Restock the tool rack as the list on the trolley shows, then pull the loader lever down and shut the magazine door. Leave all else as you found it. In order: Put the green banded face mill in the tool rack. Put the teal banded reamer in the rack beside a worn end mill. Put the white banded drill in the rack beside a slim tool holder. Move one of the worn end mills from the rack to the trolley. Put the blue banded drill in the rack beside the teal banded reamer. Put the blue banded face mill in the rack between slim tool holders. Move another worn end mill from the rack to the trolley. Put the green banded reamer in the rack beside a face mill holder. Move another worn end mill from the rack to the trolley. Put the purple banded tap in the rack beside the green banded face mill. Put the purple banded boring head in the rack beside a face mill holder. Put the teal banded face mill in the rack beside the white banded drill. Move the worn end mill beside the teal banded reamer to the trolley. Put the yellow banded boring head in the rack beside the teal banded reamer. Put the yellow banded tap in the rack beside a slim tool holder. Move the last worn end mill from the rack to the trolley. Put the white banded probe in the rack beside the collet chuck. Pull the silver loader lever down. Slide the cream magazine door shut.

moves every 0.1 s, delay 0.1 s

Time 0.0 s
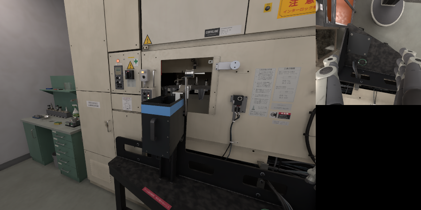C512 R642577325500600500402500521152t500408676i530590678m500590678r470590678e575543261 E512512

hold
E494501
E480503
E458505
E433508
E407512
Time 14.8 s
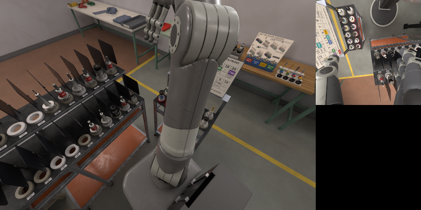C552 R510563404500600500423500436152t500408676i530590678m500590678r470590678e523528309 E460552

B560504572
B556504566
B550503559
B543502550
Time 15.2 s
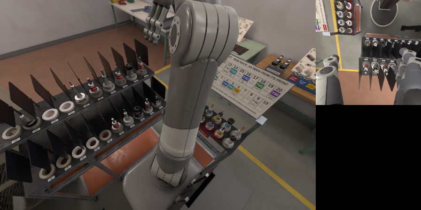C552 R510563404500600500423500436152t500408676i530590678m500590678r470590678e523528309 E460552

B534502540
B525501530
R502499498 B515501517
R504499498
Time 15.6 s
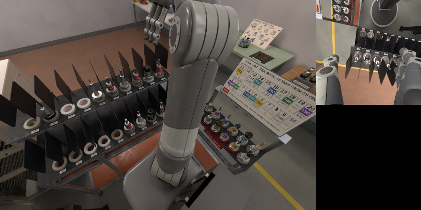C552 R510563404500600500423500436152t500408676i530590678m500590678r470590678e521528311 E460552

hold
hold
R499500500
hold
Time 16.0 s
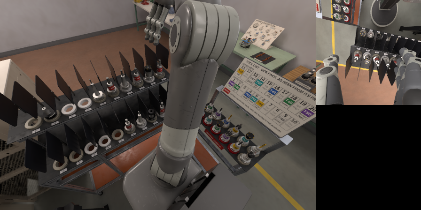C552 R511562404500600500423500436152t500408676i530590678m500590678r470590678e519528312 E460552

hold
hold
hold
hold
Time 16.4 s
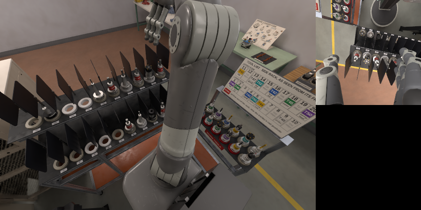C552 R511562404500600500423500436152t500408676i530590678m500590678r470590678e520528312 E460552

B500500500
Ri500504499r500504499
Ri500514494r500514494
Ri500522488r500522488
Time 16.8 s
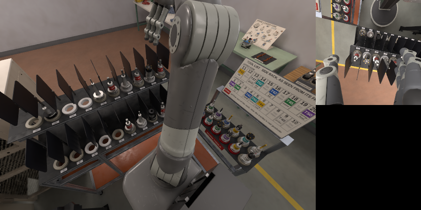C552 R511562404500600500423500436152t500408676i530593677m500590678r470593677e520528312 E460552

Ri500520488r500522487
Ri500516489r500516489
Ri500515489r500513490
Ri500511491r500506495
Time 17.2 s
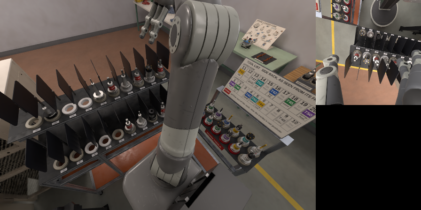C552 R511562404500600500423500436152t500407676i530616664m500590678r470617664e520528312 E460552

Rr500509492
Rt500502500m500499500r500506495
R505502506501507500500t500510500m500490500
R512505514503517500500t500512500m500488500
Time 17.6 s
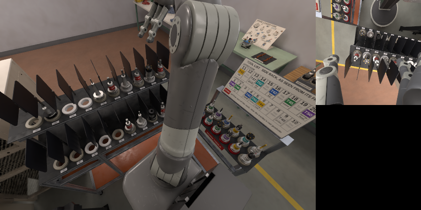C552 R511563404500600500423500437152t500409676i530624657m500589678r470623658e520528312 E460552

R520508524506529500500t500511499m500489499
R526510531508538501500t500509499m500490499
R529510533510542503500t500507500m500489500
R530509534511543504500t500507500m500488500
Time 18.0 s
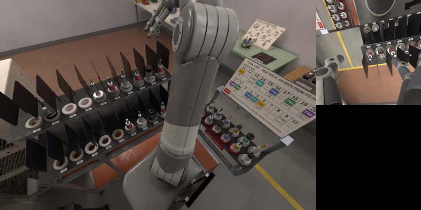C552 R520566415501600509402503480128t500422676i530625657m500574678r470625657e522530315 E460552

R530508535511544505500t500507500m500488500
R529509535512544506500t500507500m500488500
R530509535513543507500t500507500m500488500
R531507534514543509500t500508499m500488500
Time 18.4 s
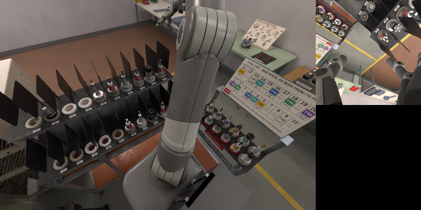C552 R533571431504597522411493545106t500430676i530625657m500559678r470625657e524533320 E460552

R531506534514543510500t500509500m500488500e510505506
R531506534515542512500t500509500m500489500e510505506
R531505534516541513500t500509500m500495500
R531504532517540514500t500510500m500496500
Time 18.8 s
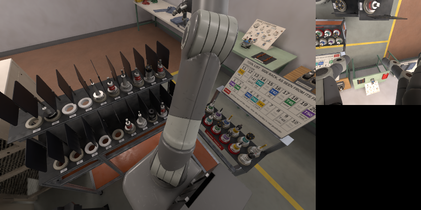C552 R547574446508592538459469586084t500439676i530625657m500546678r470625657e528535325 E460552

R530503530517539515500t500510500
R530502530518538516500t500510500
R529502530519536517500t500501500m500496500
R529501529520535517500t500509499i500496504m500483497r500497502
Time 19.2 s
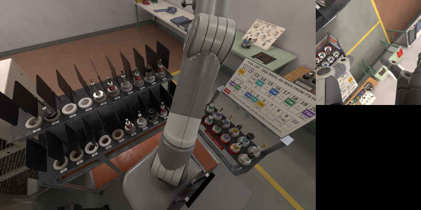C552 R560575460514584553522445581071t500449676i530625657m500543678r470625657e530538329 E460552

R529499527520534518500t500505500i500500501m500499500r500499500
R529498527522533518500r500501499
R529497527524530518500t500502500m500509501
R527496525525528518500i500501499
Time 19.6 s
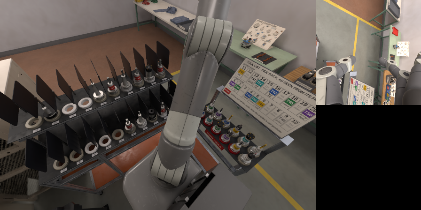C552 R573575472524571566570440539062t500454676i530624658m500540678r470624657e531540332 E460552

R525495523525525517500m500502500
R521493521527520514500
R516493518526515509500i500502498
R509492513523507500500
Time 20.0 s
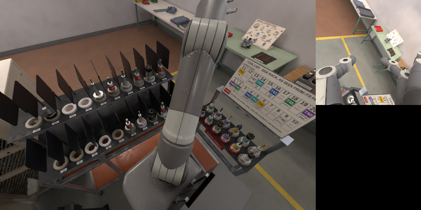C552 R584572482534550579589455490065t500455676i530623659m500543678r470625656e530541334 E460552

R499495506517498489500
R488500498509489475500
R482507492501484463500
R480515488494482457500e479493493
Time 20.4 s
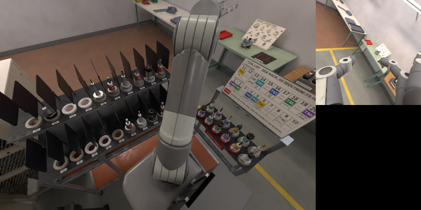C552 R582570484536525590577437487065t500455676i530623659m500543678r470625657e523539332 E460552

R481521486490481455500e484494494
R484527485487481455500e489496495
R487532483486481455500e492498497
R490537482485481456500
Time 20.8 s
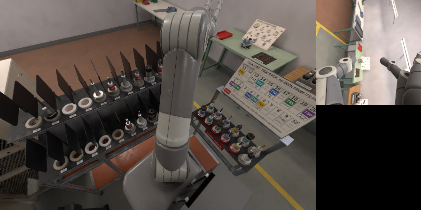C552 R574580478524520595519403515065t500455676i530623659m500543678r470625657e516536329 E460552

R493541481485480456500
R498545479484479456500
R504550477483478457500
R508555474482477459500
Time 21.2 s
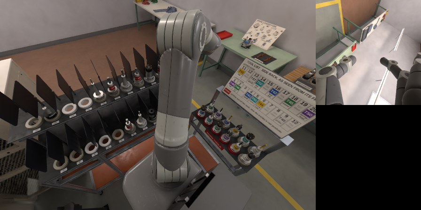C552 R572599469511530595448421531065t500455676i530623659m500543678r470625657e514536329 E460552

R514560470481476460500
R522564465480474461500e505513520
R530570458478473464500e507517524
R537573450476472467500e511521526
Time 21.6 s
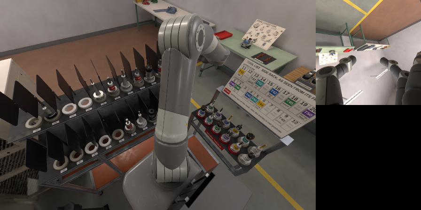C552 R579626455501553585405475517065t500455676i530623659m500543678r470625657e516540335 E460552

R544573443474472471500
R548570436472474476500
R549565431472477481500
R549559425471479486500
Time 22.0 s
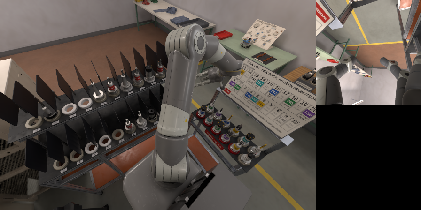C552 R597658428499581558404515477065t500455676i530623659m500543678r470625657e521550347 E460552

R549552421471481490500
R548546416471482493500
R542538420472484495500
R532526435477488497500
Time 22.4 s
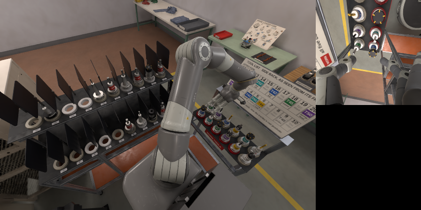C552 R617680392499598519418510443065t500455676i530623659m500543678r470625657e532564356 E460552

R520515456485493498500
R510507478492497499500
hold
hold
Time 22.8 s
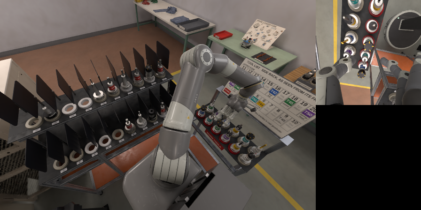C552 R624686376499600500424500435065t500455676i530623659m500543678r470625657e537572360 E460552

hold
hold
R500509500
R500521500
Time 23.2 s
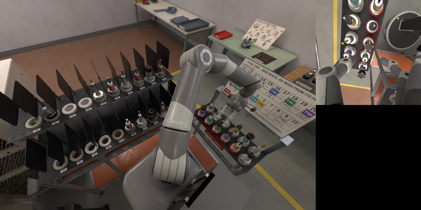C552 R624686376500600500424500435065t500455676i530623659m500543678r470625657e537573360 E460552

R500538500
R501551500
R501556500
R500554500
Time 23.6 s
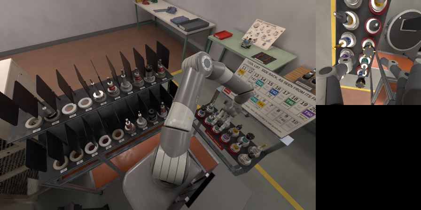C552 R625704376499600499424499435065t500455676i530623659m500543678r470625657e541581364 E460552

R499541499
R499526500t500504500i500502498m500496500
R500512500t500512500m500488500
R500505500t500512500
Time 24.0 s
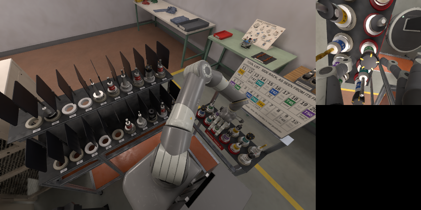C552 R624720376500600499424499435062t500456676i530622659m500541678r470625657e545593366 E460552

Rt500512500m500488500
Rt500501500m500499500
Rt500505498i500501499m500488497r500497503
Rt500515495i500498502m500472491r500493506
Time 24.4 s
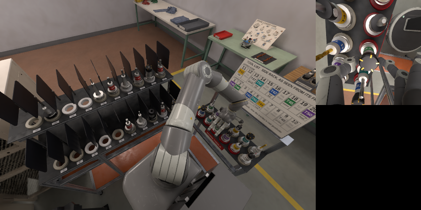C552 R625721376500600500424500435047t500465676i530622660m500535679r470625657e545593367 E460552

Rt500525491i500494505m500459483r500493506
Ri500492506r500492506
Rt500526491i500492506m500458483r500492506
Ri500494504r500492506
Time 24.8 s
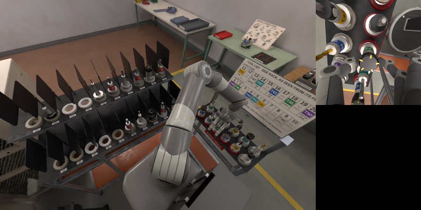C552 R624721376500600500424500435043t500467675i530613667m500533678r470617664e545594367 E460552

Ri500498501r500492505
Rr500492505
Ri500502498r500492505
R500497500r500492505
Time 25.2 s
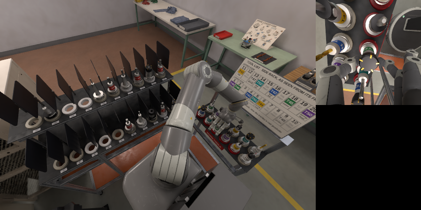C552 R624721376500600500424499435043t500467675i530604673m500533678r470607670e545594367 E460552

R500493500r500492504
R501487500
R501478500
R500465500r500496502
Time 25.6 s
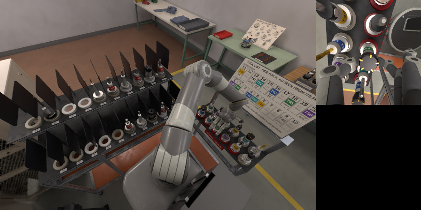C552 R624719375500600499424499435043t500466675i530602674m500532678r470598675e545593366 E460552

R499451499
R499446499
R498450498
R491460494500500500500
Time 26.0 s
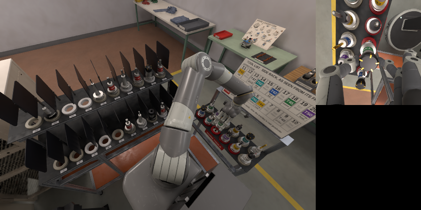C552 R624701376500600500424500435042t500466675i530602674m500532678r470595677e541582364 E460552

R482469489
R469475482
R459476478
R450474477
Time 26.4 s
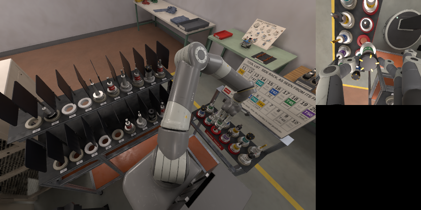C552 R614690370501600500424501435042t500466675i530602674m500532678r470595677e532570360 E460552

R444473479500498501500
R441472484499494501500
R440473489499491500500e448471474
R442474495499490500500e451475471
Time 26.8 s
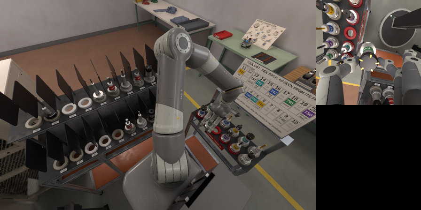C552 R590679362501600501428501431042t500466675i530602674m500532678r470595677e512555352 E460552

R445475498499490501500e458478468
R449476499499490501500e463478464
R450477499499491501500e473474455
R455479499500492500500e481476455
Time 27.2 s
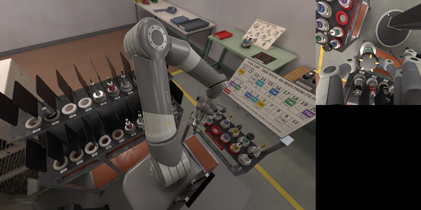C552 R567671361500600500439501421042t500466675i530602674m500532678r470595677e492544338 E460552

R462481499500493500500e483484462
R472485500500494500500e487491473
R481489500499496500500e491496482
R490492501e496499491
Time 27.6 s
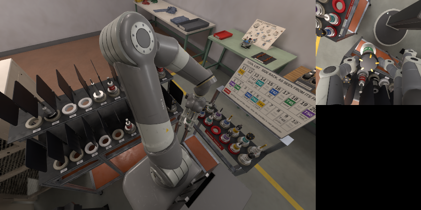C552 R551665360500600500447501415042t500466675i530602674m500532678r470595677e484536321 E460552

hold
hold
hold
R494493499501498500500
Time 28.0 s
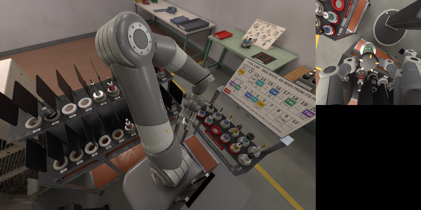C552 R550665360500600500447500415042t500466675i530602674m500532678r470595677e482536319 E460552

R486490499501497500500
R476487498500496500500
R468485498500495500500
R463485499500494500500e469505476
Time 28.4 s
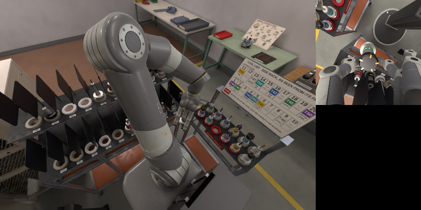C552 R542662360500600500452501412042t500466675i530602674m500532678r470595677e479534313 E460552

R460485499499494500500e464510477
R455486499499492500500e460515475
R449488498500490501500e460516469
R444491494500489501500e459521466
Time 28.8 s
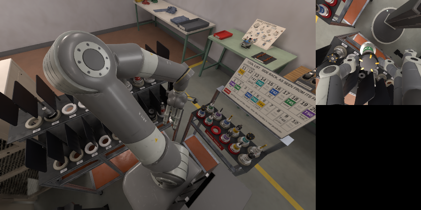C552 R524657360501600500462500408042t500466675i530602674m500532678r470595677e464538302 E460552

R441494490500489501500e464519459
R442496485500489500500e478514453
R447496480500490501500e488509449
R451496475500491501500e495509447
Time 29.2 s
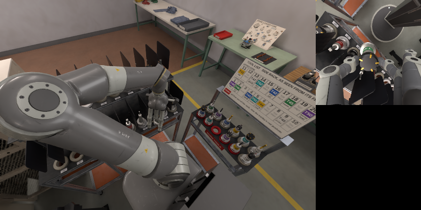C552 R499657355501600500477501403042t500466675i530602674m500532679r470595677e448546283 E460552

R452496473500491501500
R451497470499490501500
R449496469499490501500
R447496468499490501500
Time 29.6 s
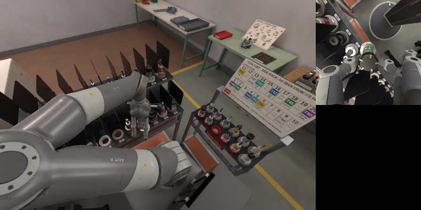C552 R477657343501600500491501400042t500466675i530602674m500532678r470595677e446550259 E460552

R445496467499489501500
R444496466499489501500e520506458
R444495466500489501500e522506465
R444496467500489501500e520505472
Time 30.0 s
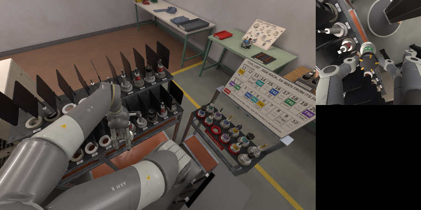C552 R452657328501600500507500400042t500466675i530602674m500532679r470595677e452555237 E460552

R443496467499489501500e516503479
R443496467499489501500e512502485
R443495467499489501500e509502489
R444495466500488501500e507502494
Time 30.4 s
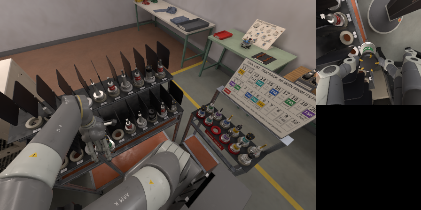C552 R427657314501600500524500403042t500466675i530602674m500532679r470595677e459558226 E460552

R444496466500488501500e504499500
R444496468499489501500e498498504
R444495470499489501500e492502505
R446495477500490501500e486506507
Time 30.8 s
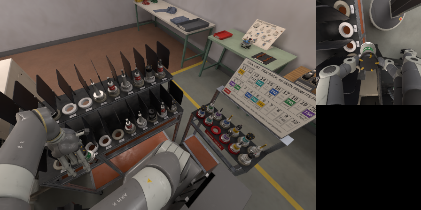C552 R403657299501600500540500409042t500466675i530602674m500532679r470595677e460559224 E460552

R450495490500491501500
R455495507499493501500
R460495526
R466495537
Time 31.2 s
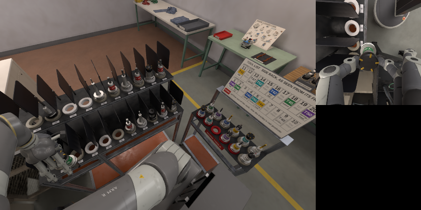C552 R382657297502600500551499414043t500466675i530602674m500532678r470595677e451563229 E460552

R473497540
R481502534
R488512524
R494522514
